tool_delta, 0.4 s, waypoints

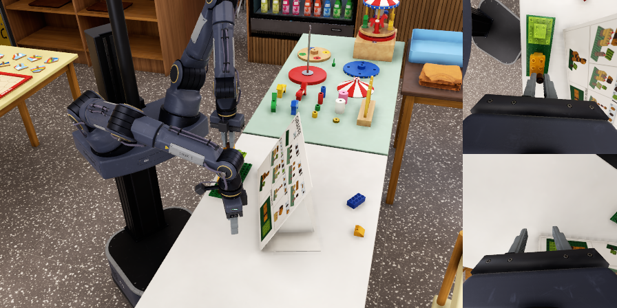R -42 983 1016, 0 100 0, -17 0 99, 52. L -54 932 1365, 0 100 1, 94 0 -35, 15. Base. Camera 1118, -3 58 81, 100 5 0

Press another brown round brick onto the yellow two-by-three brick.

R500500500 L501501503500500500485 B500500500
